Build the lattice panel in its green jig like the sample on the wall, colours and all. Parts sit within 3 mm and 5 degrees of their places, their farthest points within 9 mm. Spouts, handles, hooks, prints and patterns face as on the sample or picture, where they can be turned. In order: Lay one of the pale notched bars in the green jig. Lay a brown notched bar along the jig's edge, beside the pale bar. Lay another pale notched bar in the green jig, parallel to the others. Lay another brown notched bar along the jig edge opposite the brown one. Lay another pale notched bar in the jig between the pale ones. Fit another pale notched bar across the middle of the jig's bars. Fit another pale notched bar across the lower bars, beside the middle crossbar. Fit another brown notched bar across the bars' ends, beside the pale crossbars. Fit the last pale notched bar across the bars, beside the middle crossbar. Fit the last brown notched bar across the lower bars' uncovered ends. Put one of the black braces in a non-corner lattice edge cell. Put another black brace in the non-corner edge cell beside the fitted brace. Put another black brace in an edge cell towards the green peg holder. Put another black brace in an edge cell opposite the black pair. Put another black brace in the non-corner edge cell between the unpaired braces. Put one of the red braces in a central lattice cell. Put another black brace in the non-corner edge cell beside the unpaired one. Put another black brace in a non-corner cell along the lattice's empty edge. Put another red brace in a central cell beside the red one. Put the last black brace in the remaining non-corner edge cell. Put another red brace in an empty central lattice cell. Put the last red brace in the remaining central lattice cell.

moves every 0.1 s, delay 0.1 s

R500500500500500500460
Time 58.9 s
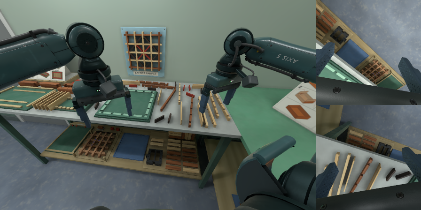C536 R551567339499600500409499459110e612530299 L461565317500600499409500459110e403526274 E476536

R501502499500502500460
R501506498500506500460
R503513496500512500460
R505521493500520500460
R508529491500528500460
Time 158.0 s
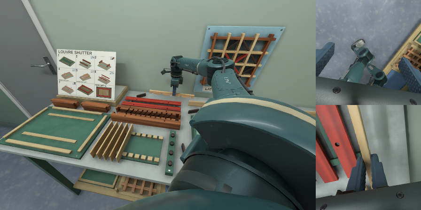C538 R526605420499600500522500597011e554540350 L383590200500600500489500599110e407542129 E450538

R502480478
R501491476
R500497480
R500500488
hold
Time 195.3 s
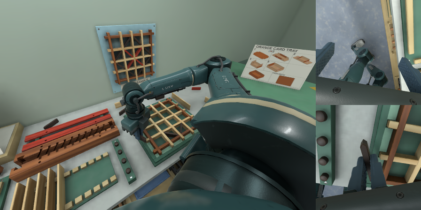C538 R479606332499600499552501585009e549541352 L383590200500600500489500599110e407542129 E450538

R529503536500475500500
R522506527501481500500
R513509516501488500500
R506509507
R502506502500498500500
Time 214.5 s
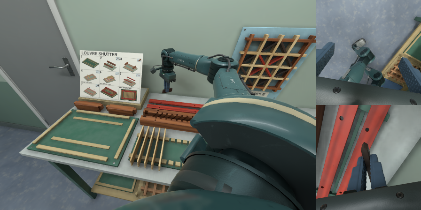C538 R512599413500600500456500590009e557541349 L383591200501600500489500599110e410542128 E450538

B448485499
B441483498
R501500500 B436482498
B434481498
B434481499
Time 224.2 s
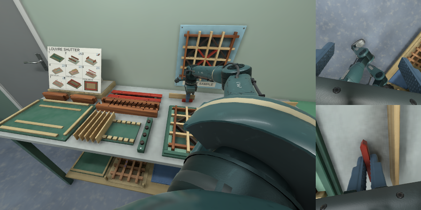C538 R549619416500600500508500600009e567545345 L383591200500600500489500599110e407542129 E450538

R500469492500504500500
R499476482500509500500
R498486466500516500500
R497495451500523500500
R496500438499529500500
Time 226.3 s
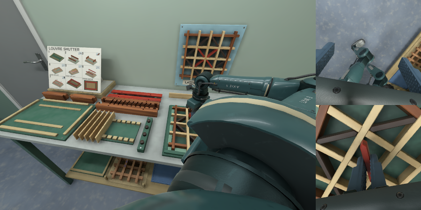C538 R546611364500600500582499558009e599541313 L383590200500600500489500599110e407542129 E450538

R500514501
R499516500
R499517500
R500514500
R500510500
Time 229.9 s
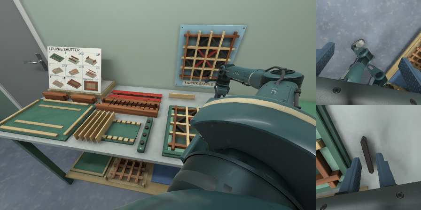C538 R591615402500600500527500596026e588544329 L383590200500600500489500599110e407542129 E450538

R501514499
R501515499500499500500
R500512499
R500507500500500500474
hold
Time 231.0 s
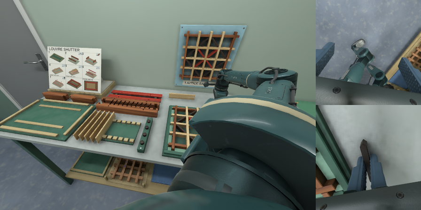C538 R591621402500600500526500597009e587544330 L383590200500600500489500599110e407542129 E450538

R500488500
R500477500
R499469499
R495470495500504500500
R489476489500509500500
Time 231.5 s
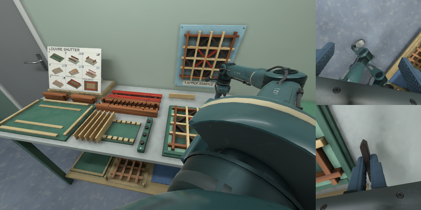C538 R591611401500600500527500596009e589543328 L383590200500600500489500599110e407542129 E450538

R478485478500517500500e516500479
R467493468500525500500e519502474
R459498460500531500500e518501473
R457501458500534500500e515500475
R462504463500530501500e510499483
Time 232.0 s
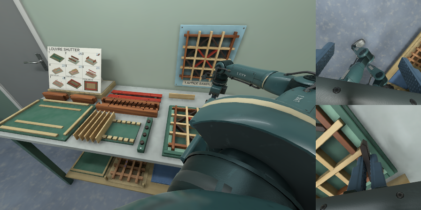C538 R574606385501600501567498574009e598543314 L383591200500600500489500599110e407542129 E450538

R471507472499523501500e506499489
R483510483499513501500e502501495
R492511492499506501500
hold
hold
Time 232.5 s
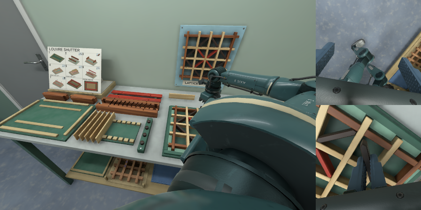C538 R566610377500600500582500558009e600543311 L383591200500600500489500599110e407542129 E450538

R500500500
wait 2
R500502500
R500504501
R500507501
R500509501
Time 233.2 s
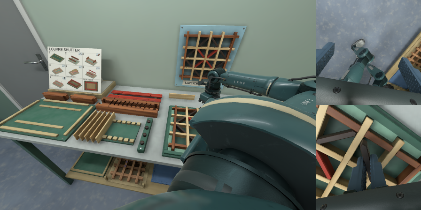C538 R566611377500600500582500558009e600543312 L383591200500600500489500599110e407542129 E450538

R500512500
R501514500
R500516499
R500517500
R500515499
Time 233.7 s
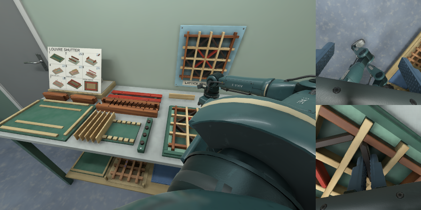C538 R566617378500600500582500558009e599543313 L383591200500600500489500599110e407542129 E450538

R500511499
hold
R500507499500501500500
hold
hold
R500504500500500500512
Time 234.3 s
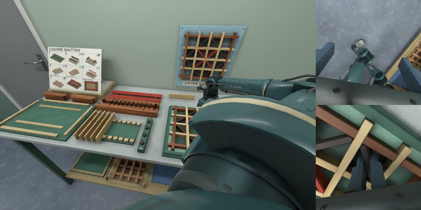C538 R566619378501600501582499557009e599543314 L383591200500600500489500599110e407542129 E450538

R500501500
R499498501
R500496500
R500494500
R500490500e501502498
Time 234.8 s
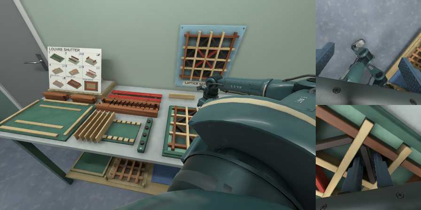C538 R566619378501600501582499557021e599543314 L383591200500600500489500599110e407542129 E450538

R500480500e502501497
R500471500e503502494
R501466500
R501467501
R500475501
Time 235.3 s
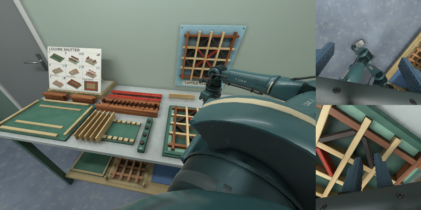C538 R566606378500600501582499557021e600543311 L383591200500600500489500599110e407542129 E450538

R500485500
R500493499
R500498500
hold
hold
hold
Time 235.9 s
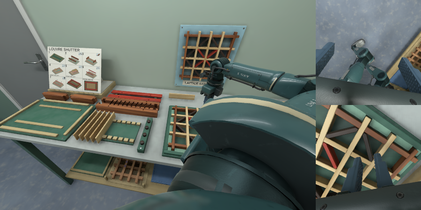C538 R566600378500600501582499557021e600542311 L383591200500600500489500599110e407542129 E450538

hold
B499498498
B495493496
B491487492
B487482489
B483478486
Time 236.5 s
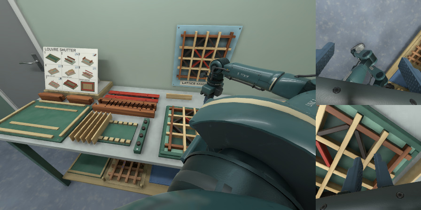C538 R566600378501600501582499557021e599542311 L383591200500600500489500599110e407542128 E450538

B480474483
B477470481
B475467479
B473465477
B471463476
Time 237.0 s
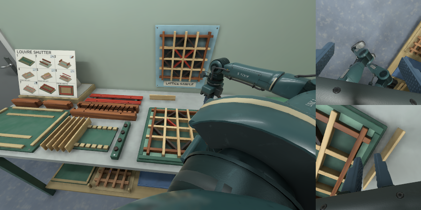C538 R566600378500600501582499557021e597542311 L383591200500600500489500599110e406542128 E450538

B470462475
B470462475
B471463475
B472463476
B473465478
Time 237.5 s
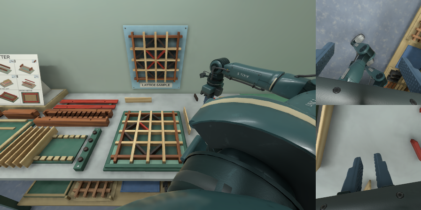C538 R566600378500600501582499557021e600542311 L383591200500600500489500599110e407542129 E450538

B475468479
B478471481
B481474483
B484478487
B487483489
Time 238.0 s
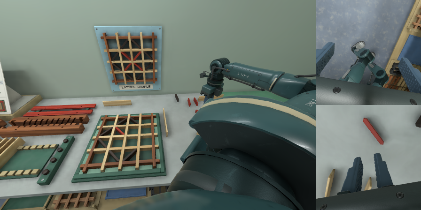C538 R565600378500600501582499557021e598542311 L383591200500600500489500599110e406542128 E450538

B491489492
B495494496
hold
hold
hold
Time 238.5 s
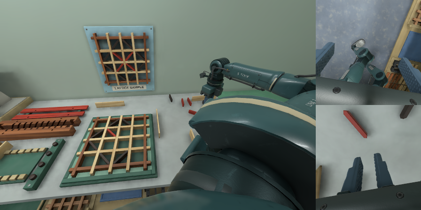C538 R566600378500600501582499557021e600542311 L383591200500600500489500599110e407542129 E450538

hold
hold
R502501505500503500505
R504503512500507500500
R508507523500514500500
R513510533500521500500
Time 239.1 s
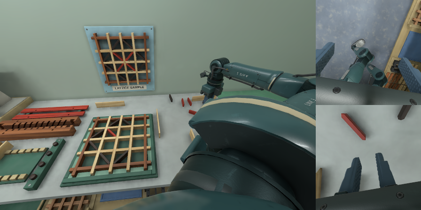C538 R566600380500600501584499554026e600542312 L383591200500600500489500599110e407542129 E450538

R517512543500528500500
R518513548500531500500
R517513545500528499500
R514513536501523499500
R509516523501515500500
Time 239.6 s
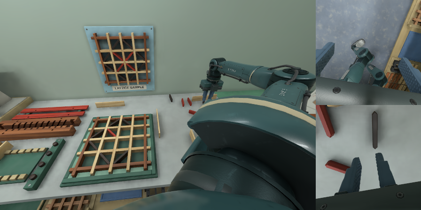C538 R575607402500600500600500507026e587542330 L383591200500600500489500599110e407542129 E450538

R505518513501508500500
R503516506
R501511502500501500500
R500505500500501500500
hold
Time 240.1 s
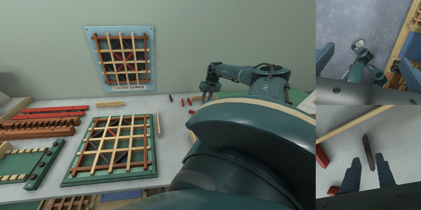C538 R577614407500600500600500496026e583542334 L383591200500600500489500599110e407542129 E450538

R500500500
hold
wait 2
R500505500500499500500
R500510500
R501515500500499500500
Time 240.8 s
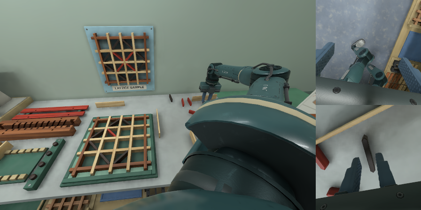C538 R577615407500600500600500495026e583542334 L383591200500600500489500599110e407542129 E450538

R501516500500499500500
R500512500
R500506500500500500474
R500502500
hold
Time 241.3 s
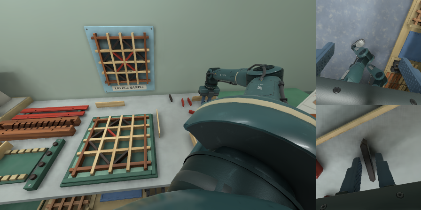C538 R577621407500600500600500497015e581543335 L383591200500600500489500599110e407542129 E450538

hold
hold
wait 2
R500495500
R500489500
R500478500
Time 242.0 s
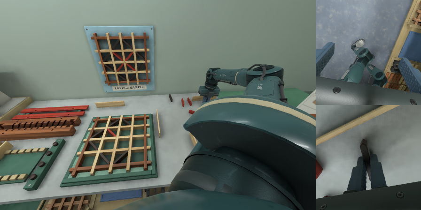C538 R577621407500600500600500497009e581543335 L383591200500600500489500599110e407542129 E450538

R499470500
R495469497500498500500
R488475493500496500500e509501491
R476484486500494500500e511503489 Le500502500
R465493479500491500500
